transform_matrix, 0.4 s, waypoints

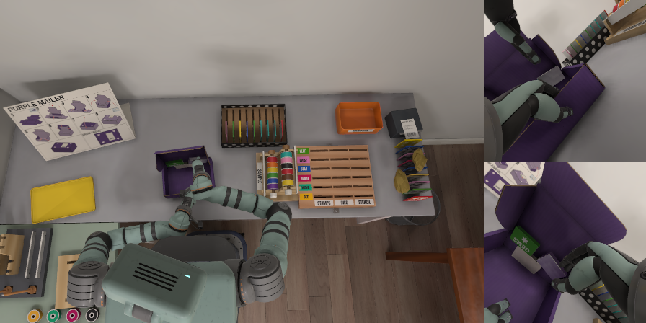R 430 -4 946, 14 9 -99, 98 12 15, 25, tips 13 20 104, 17 57 105, 4 59 105. L 345 17 837, 32 -13 -94, -93 13 -34, 0, tips 12 -40 103, 17 -52 104, 4 -47 104. Base. Camera 102 -189 2206, 27 0 -96, -3 -100 -1
right matrix: -0.130 0.982 0.139 0.430 0.989 0.117 0.095 -0.004 0.077 0.150 -0.986 0.946; gripper: 0.025; thumb: 0.013 0.020 0.104; index: 0.017 0.057 0.105; middle: 0.004 0.059 0.105
left matrix: -0.169 -0.931 0.325 0.345 -0.982 0.133 -0.131 0.017 0.079 -0.341 -0.937 0.837; gripper: 0.000; thumb: 0.012 -0.040 0.103; index: 0.017 -0.052 0.104; middle: 0.004 -0.047 0.104
base: 0.000 0.000 0.000

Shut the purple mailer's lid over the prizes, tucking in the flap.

right matrix: -0.100 0.987 0.124 0.473 0.991 0.088 0.099 0.003 0.087 0.133 -0.987 0.927; gripper: 0.022; thumb: 0.013 0.023 0.105; index: 0.017 0.055 0.105; middle: 0.004 0.058 0.105
left thumb: 0.012 -0.069 0.084; index: 0.017 -0.044 0.101; middle: 0.004 -0.031 0.094
